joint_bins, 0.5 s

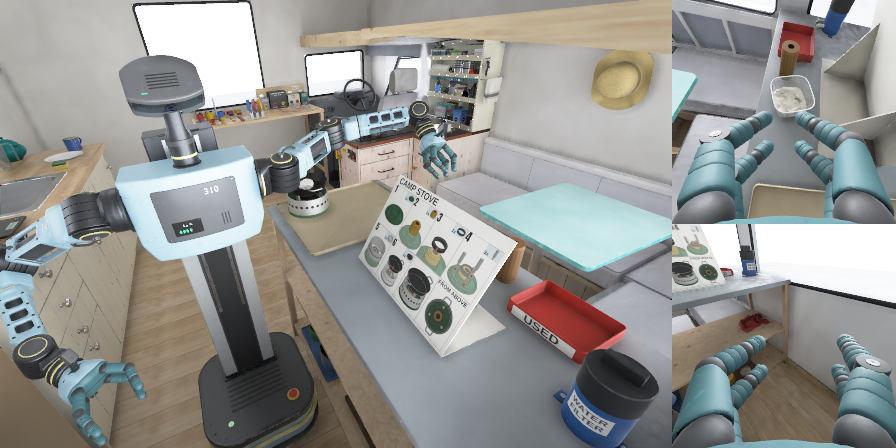R joints -52 56 19 128 134 -22 0, 400 -229 50, 68 68 -26, 71 -71 0, 74, tips 18 -27 131, 19 63 131, -19 63 131, -19 -27 131. L joints 78 130 -76 65 136 -78 32, 180 744 236, 71 -1 -70, 9 -99 11, 23, tips 19 19 131, 19 -20 131, -19 -20 131, -19 20 131. Torso joints 643. Base. Camera 919 13 637, -79 35 -51, 44 90 -6

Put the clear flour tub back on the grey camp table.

128 128 128 128 128 128 128 169 128 128 128 128 128 128 128 128 128 128 128 128 128 129 129 127 128 127 128 51 128 128 128 128 128 128 128 128 128 128 128 128 128 128 128 128
